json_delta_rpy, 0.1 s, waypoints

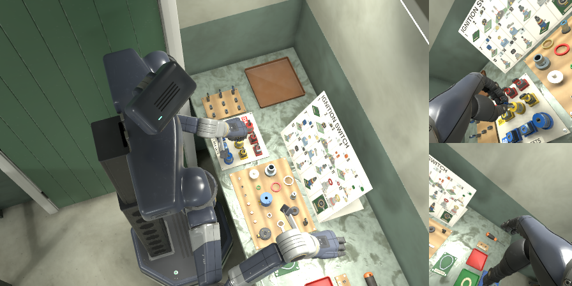R 381 -446 444, 0 0 -100, 100 0 0, 96, tips 15 -12 123, 21 106 124, 4 106 125, -13 107 122, -28 104 102. L 316 98 150, 3 18 -98, -100 -2 -4, 1, tips 15 -40 124, 24 -57 125, 7 -56 125, -10 -43 56, -22 -42 51. Base. Camera 23 -690 1838, 11 42 -90, 96 -29 -2

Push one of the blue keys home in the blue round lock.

{"right": {"position": {"x": -0.2, "y": 0.3, "z": 0.3}, "rotation": {"roll": -0.1, "pitch": -0.1, "yaw": 0.0}}, "left": {"position": {"x": -20.5, "y": -7.5, "z": -8.6}, "rotation": {"roll": -0.1, "pitch": 2.1, "yaw": -0.4}, "grip": 0.00, "thumb": {"thumb_x": 0.8, "thumb_y": -12.6, "thumb_z": -4.3}, "index": {"index_x": -1.1, "index_y": 4.8, "index_z": -1.6}, "middle": {"middle_x": -0.5, "middle_y": 5.9, "middle_z": -2.7}, "ring": {"ring_x": -0.1, "ring_y": -0.3, "ring_z": -0.2}, "little": {"little_x": 0.7, "little_y": 0.9, "little_z": 0.8}}, "base": {"forward": -0.1, "left": -0.1, "turn_left": -0.1}}
